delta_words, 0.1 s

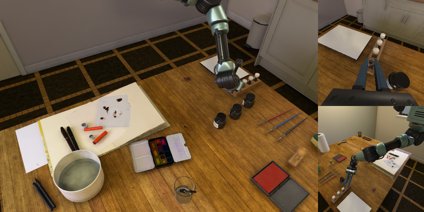R 358 699 804, 47 64 61, 79 0 -61, 17. Camera 746, 0 72 69, 100 0 0

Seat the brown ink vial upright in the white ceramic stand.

R up 16 tipaway 0 close 2
